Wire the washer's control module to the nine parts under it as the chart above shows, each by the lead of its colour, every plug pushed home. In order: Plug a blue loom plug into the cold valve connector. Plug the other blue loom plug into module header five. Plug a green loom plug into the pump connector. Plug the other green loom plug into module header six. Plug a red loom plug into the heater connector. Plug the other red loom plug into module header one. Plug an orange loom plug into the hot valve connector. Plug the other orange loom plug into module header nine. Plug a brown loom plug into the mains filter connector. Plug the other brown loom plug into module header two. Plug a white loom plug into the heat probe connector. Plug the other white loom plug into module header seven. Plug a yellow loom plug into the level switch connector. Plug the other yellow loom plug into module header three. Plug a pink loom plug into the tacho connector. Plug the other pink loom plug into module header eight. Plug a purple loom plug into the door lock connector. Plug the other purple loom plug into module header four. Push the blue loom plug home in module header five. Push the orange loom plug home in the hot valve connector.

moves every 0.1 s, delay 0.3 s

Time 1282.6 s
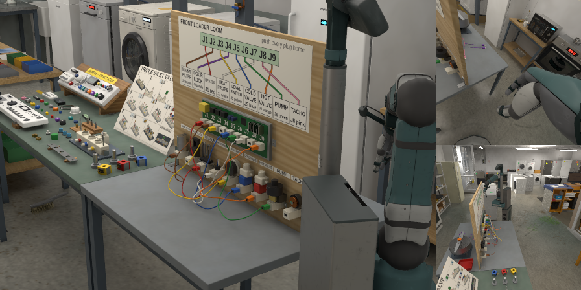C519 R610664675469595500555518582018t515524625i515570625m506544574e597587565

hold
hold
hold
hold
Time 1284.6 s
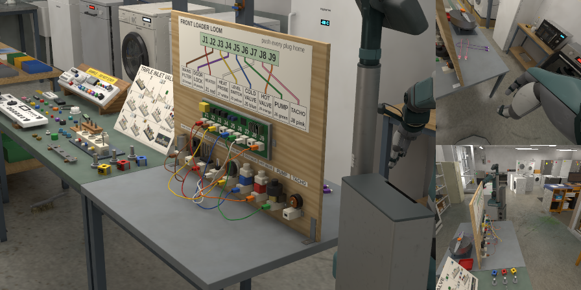C519 R622664683470595496543518589018t515524625i515570625m506544574e624587571

B556502547
R500500501 B559503549
B562503554
B564503555
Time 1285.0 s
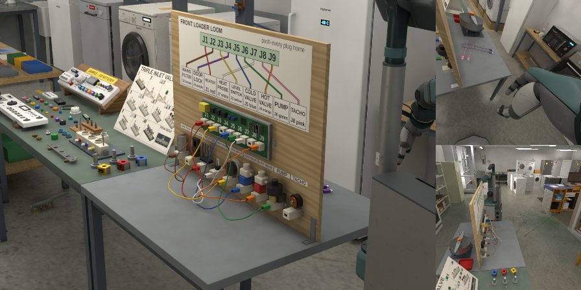C519 R628664691471595492531518594018t515524625i515570625m506544574e644587580

B567504557
B568504558
B570504558
B572504560
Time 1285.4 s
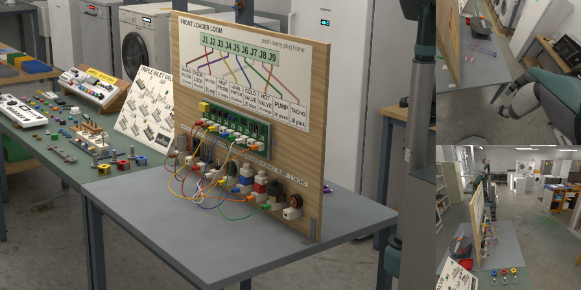C519 R635664702472595487515518597018t515524625i515570625m506544574e669587595

B573505562
B574505563
B574505562
B575505562
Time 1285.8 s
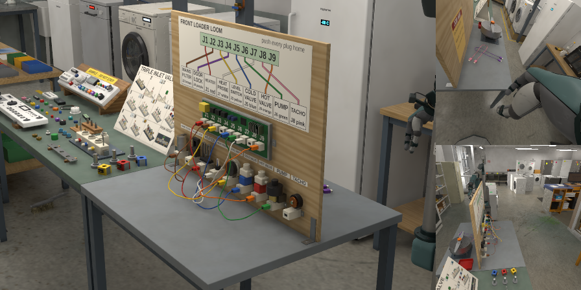C519 R641664715475595482497518598018t515524625i515570625m506544574e693587616

B574505562
B574505561
R499500499 B574505561
B572505560
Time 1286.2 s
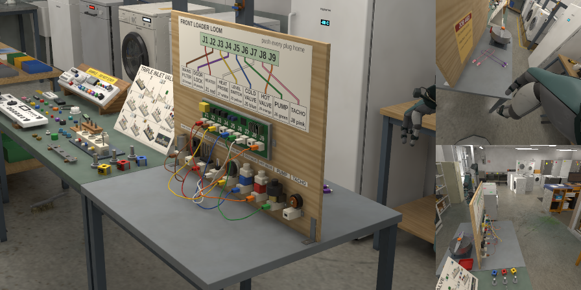C519 R645664731479595478477518596018t515524625i515570625m506544574e715587644

B571504558
B569504556
B567504555
B566504554
